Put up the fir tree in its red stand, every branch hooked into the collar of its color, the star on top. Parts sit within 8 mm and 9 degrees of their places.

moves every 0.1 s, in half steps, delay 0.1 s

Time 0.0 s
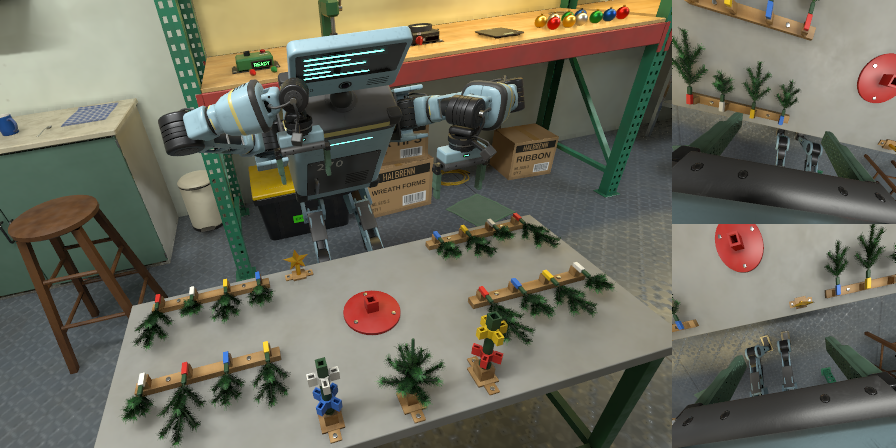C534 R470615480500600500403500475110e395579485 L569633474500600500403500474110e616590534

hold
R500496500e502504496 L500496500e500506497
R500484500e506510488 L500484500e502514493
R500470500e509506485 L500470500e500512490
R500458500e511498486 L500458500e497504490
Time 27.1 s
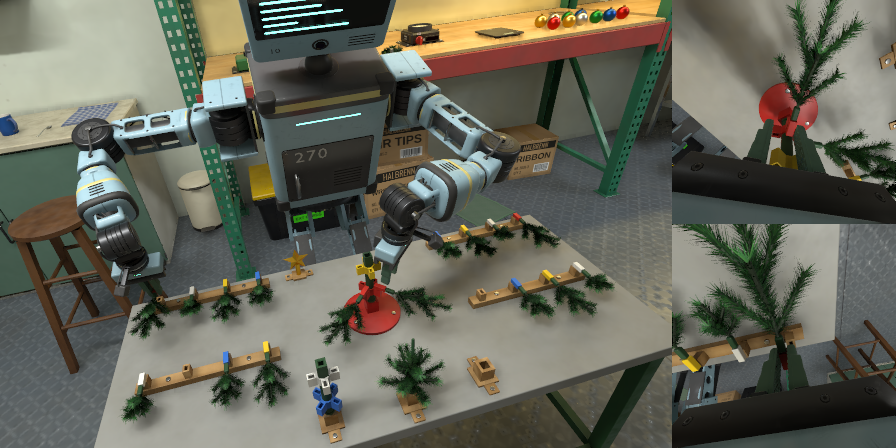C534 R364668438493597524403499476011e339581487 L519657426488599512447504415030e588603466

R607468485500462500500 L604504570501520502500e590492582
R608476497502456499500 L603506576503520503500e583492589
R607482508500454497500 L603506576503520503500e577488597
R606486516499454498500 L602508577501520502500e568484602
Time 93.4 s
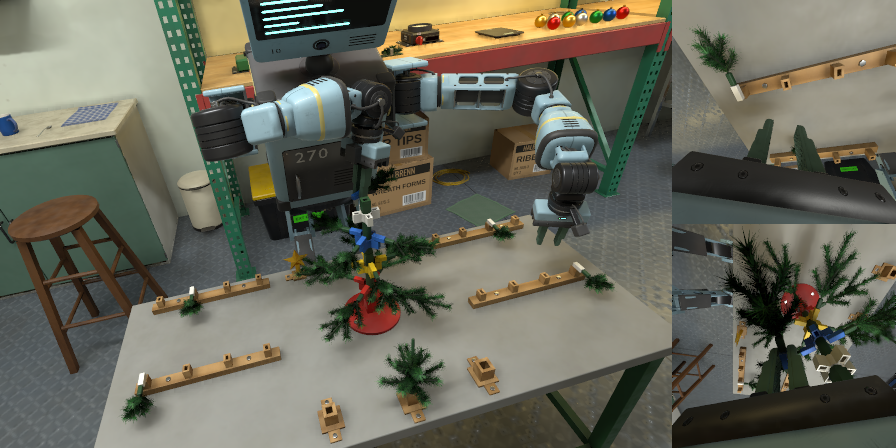C534 R506613445485598487568500427011e441559425 L625661448504597524402499518030e624580509

R530530452500464497500 L587542480502456499500
R515522467500474497500 L569544483502460499500
R506514482502484499500 L548544486502464499500
R501506492500492500500 L526534491499474498500
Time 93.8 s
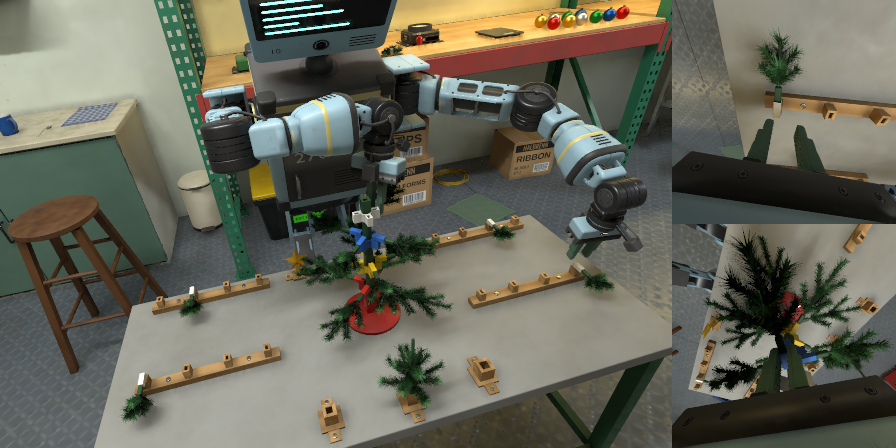C534 R512620437490598484584500446011e444565424 L643670445496596526401500486030e620587499

L512524496499484498500
hold
L499504498
hold
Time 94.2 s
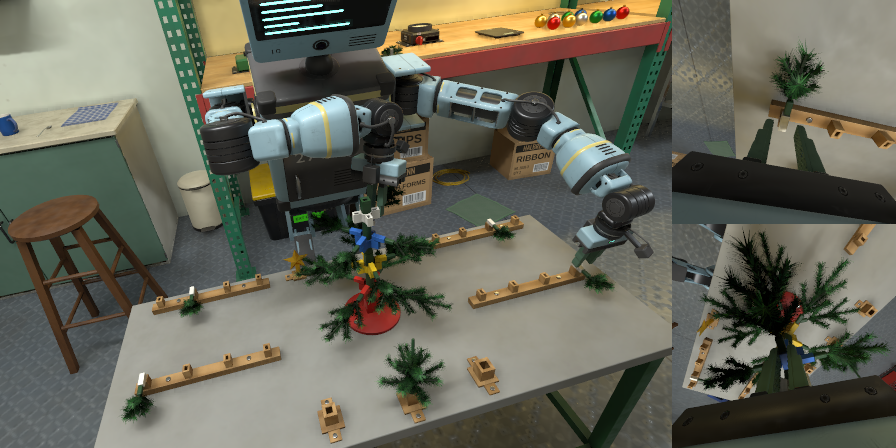C534 R512620436490598484585500448011e444566424 L645674444494597525403500476030e617591494

hold
hold
R497502497 L502504499
R496506493 L502508499
R495508491 L499510498
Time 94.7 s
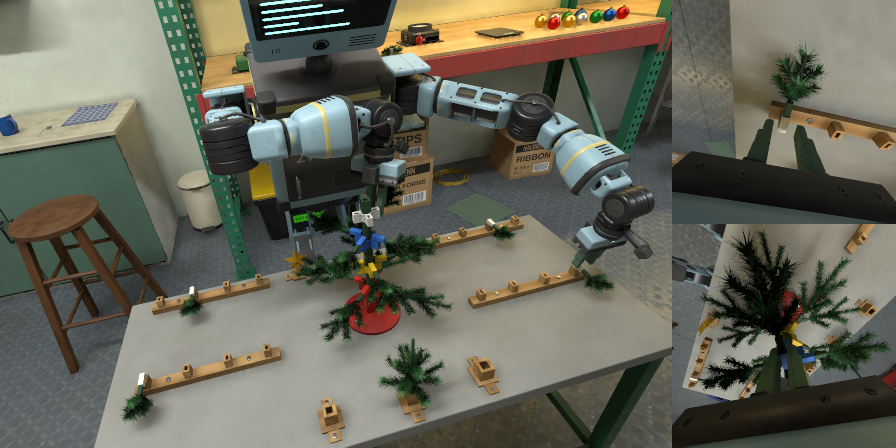C534 R511620435490598484585500448011e443566424 L645675444494597525403501476030e617592494

R496506493 L500508497
R496506493 L500508497
R498508494498500501500 L500510500
R497510497e500498500 L500508500
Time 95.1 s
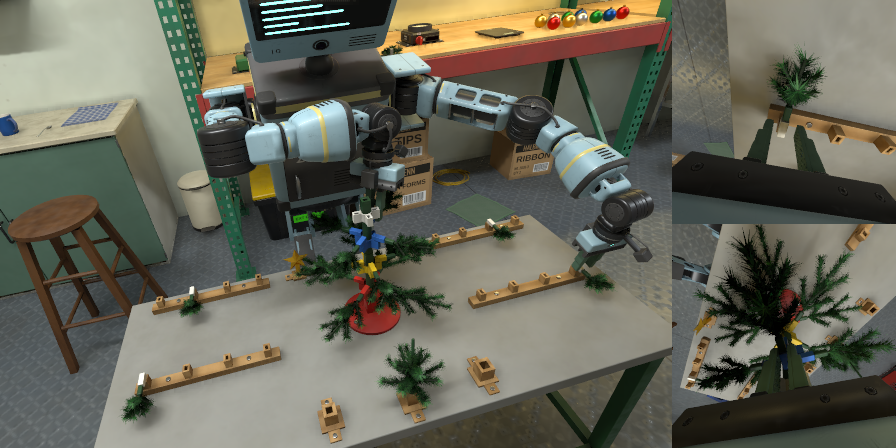C534 R511622434490598484585500448011e442567423 L645677443494597525403501476030e616593493

R500510500e500498500 L500506500
R501510502 L500506500
R501510502 L500508500
R500512500 L500508500
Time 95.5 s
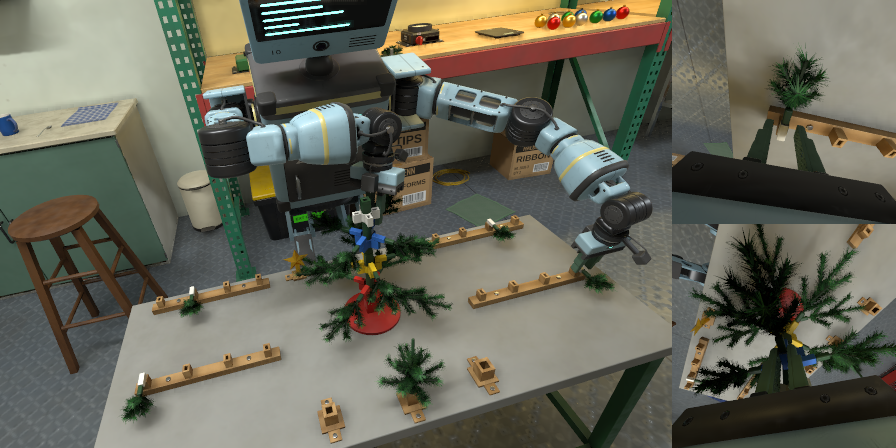C534 R511624434489598483585500448011e442567423 L645679444494597525403501476030e616594493

R500512500 L500508500
R500512500 L500508500
R500510500
R500510500
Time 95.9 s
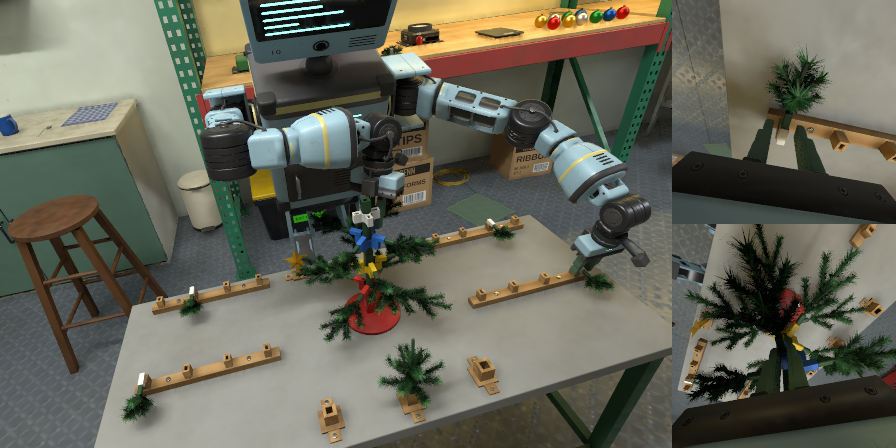C534 R511627434489598483585500448011e443568423 L645680444494597525403501476030e615595492

R500506500
hold
R500502500
hold
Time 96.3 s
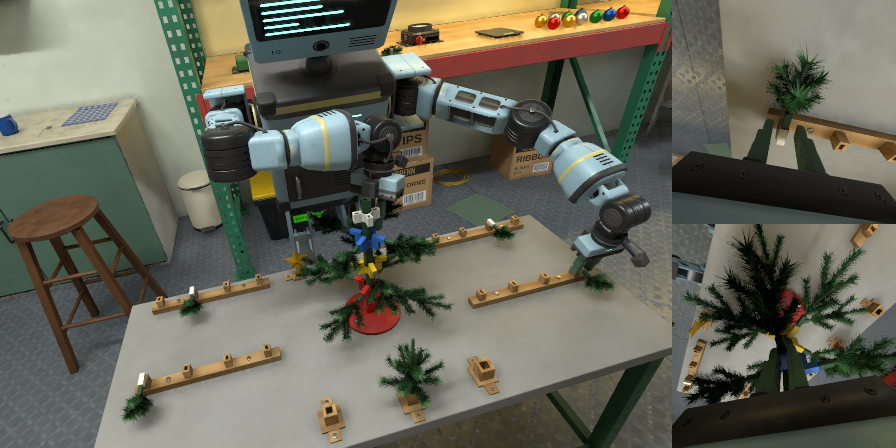C534 R511628434489598483585500448011e443569423 L645680444494597525403501476030e615595492

hold
R500502500503500500519 L500500500500500500470
hold
R500500500500500500500
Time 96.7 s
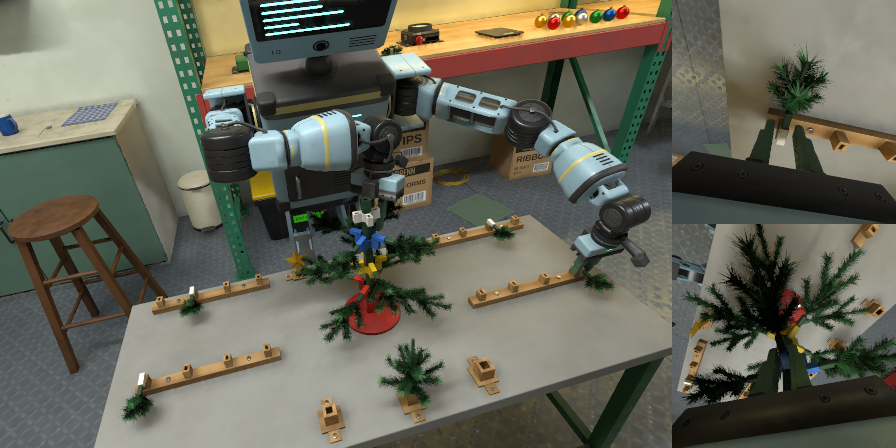C534 R511628434489598484585501448022e443569423 L645680444494597525403501476019e615595492

hold
hold
R500494500 L500494500
R500484500 L500486500
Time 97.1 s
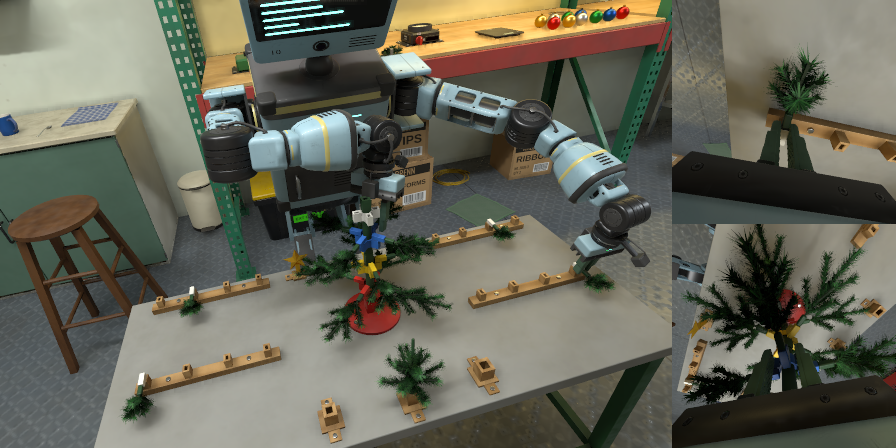C534 R511628434489598483585500448030e443569423 L645680444494597525403501476011e615595492

R501474502 L500472500
R501466504 L500460500e509472505
R494458521 L487446497
R483454540 L468436492
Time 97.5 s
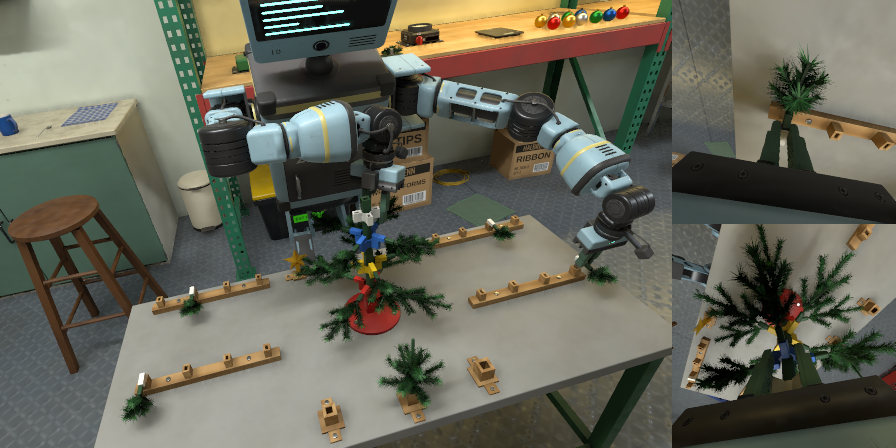C534 R511621435489598483585500448030e443567423 L645673443495597525403501476011e617592494

R453460546500512500500 L441430488
R422468543498526501500e449470495 L419424483
R402482523498540501500e430474493 L404424480500500500500
R397494497500550503500 L397428478
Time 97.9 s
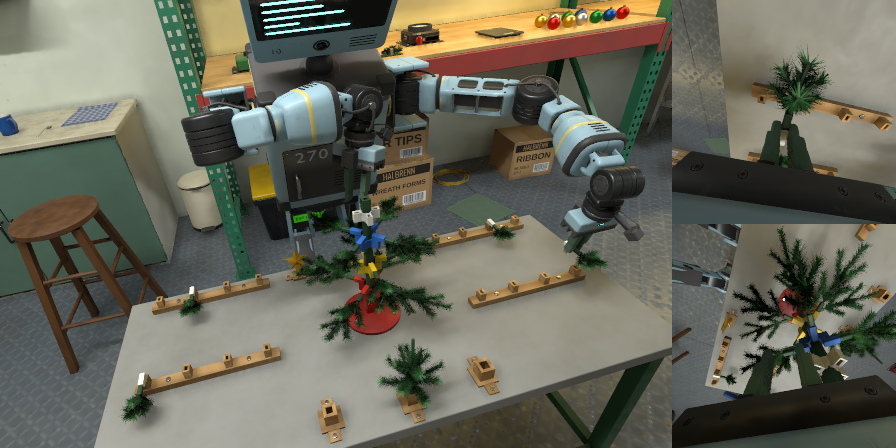C534 R499613444488598484578500437030e437561423 L631657440495597525403501476011e620582499

R396506477500552503500 L396434477498500501500e497470497
R398512464500552503500 L396438477e493468488
R399516456501550502500 L393440476e488472479
R401520452501548502500 L391440478500498500500e483472470
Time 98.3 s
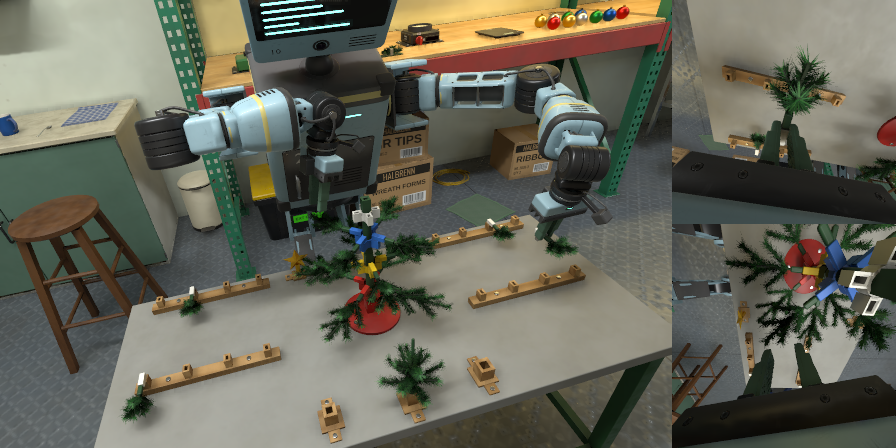C534 R476614439482598490548500412030e416560422 L608643436495597523403501476011e620575499

R405524446500548503500 L391442478e479474465
R408526444498546504500 L392442475498500501500e473470457
R409528442500544503500 L390446476e469470456
R409528440498544501500 L390444476498500501500e464468452
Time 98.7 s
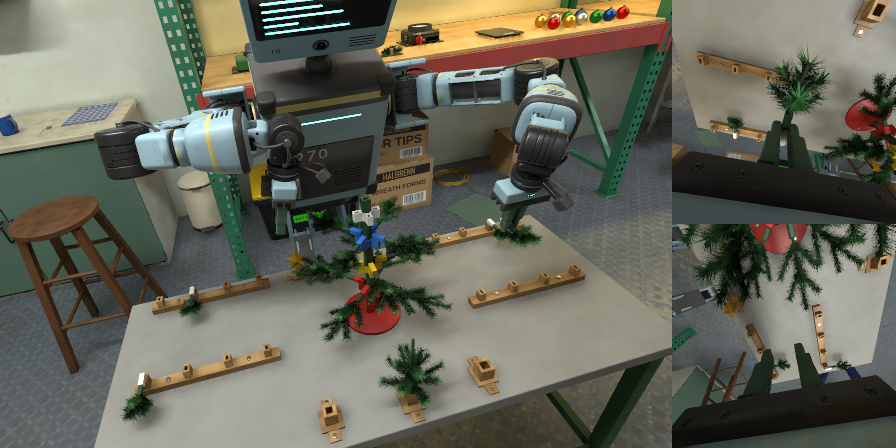C534 R457619429478598497518501402030e393565426 L586632431495597523403501475011e615569491

R409534440498544501500 L389446477
R411534438498542501500 L389448477
R413536437500542503500 L390450476498500501500
R414540439500542503500 L390452476e439468447
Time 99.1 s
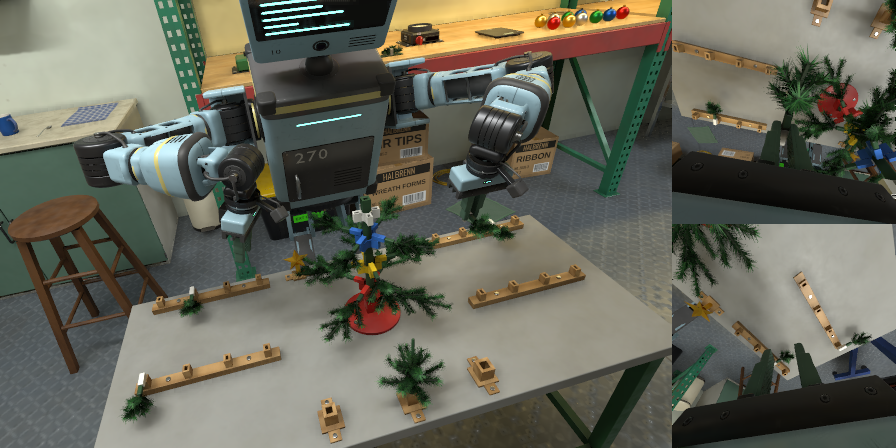C534 R436626416478597504484500401030e375571434 L561619426495597522403500475011e606563480

R417542439498542501500 L387454476e429464447
R415544437498540501500e468518524 L385454475
R415550440501540502500e478514518 L386460477500500500500
R419546439498542501500 L387456476
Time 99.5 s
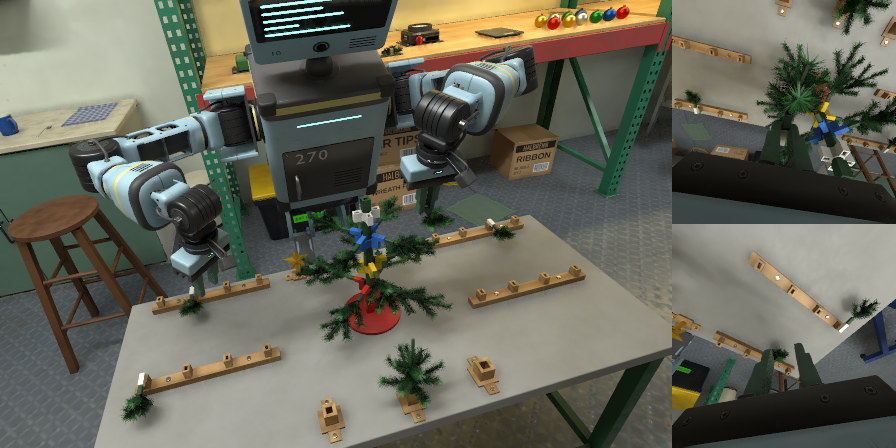C534 R414637401479597513450500413030e366576440 L533608421495597522403500475011e590556468

R419552442498542501500 L400470478
R420558444501542502500 L418486485
R423560444500542500500 L443492487
R427564449498542501500 L468504492
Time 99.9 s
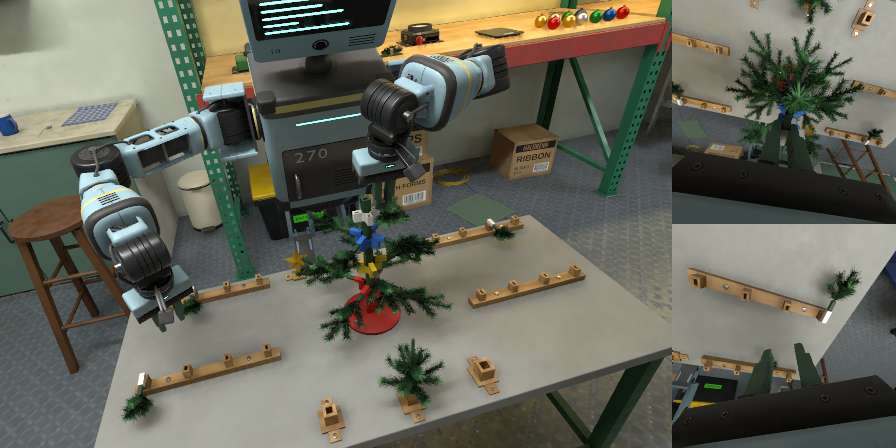C534 R396649389484597520425500434030e364580442 L512602417495598521403500475011e572552459

R429568454500544503500 L485508497
R435572458501544502500
R447568466500540500500e532530476
R463562476498534501500
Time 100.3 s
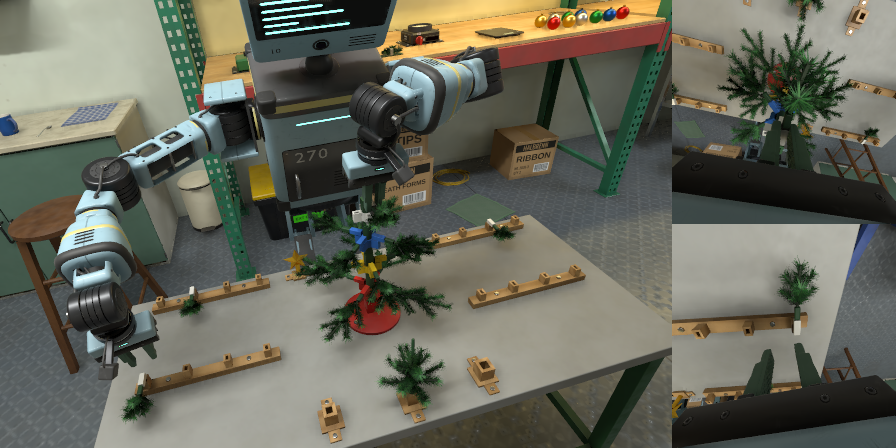C534 R379664380490596525407500463030e369588438 L509603416494598521403500475011e568553458

R480546485498522501500
R492532494500510500500
R499518498
hold
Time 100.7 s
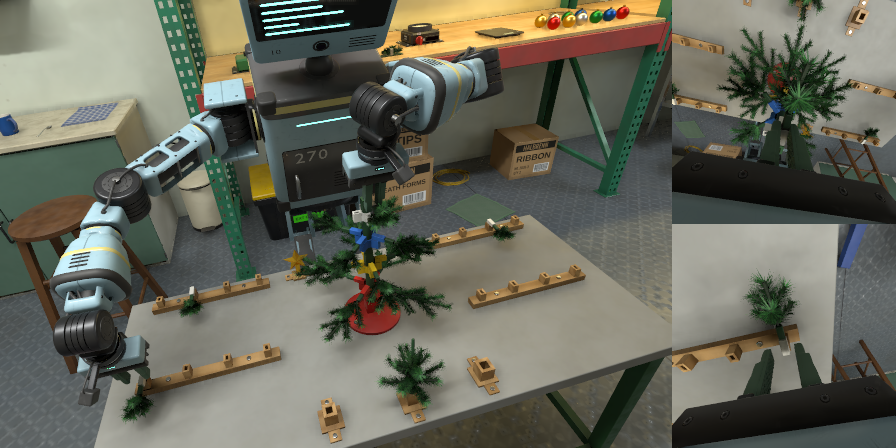C534 R375673377493596526403499476030e375593435 L509603416494598521403500475011e568553458

hold
hold
R500500500 L501500502
R499504498 L499502506
R500506500 L498504510
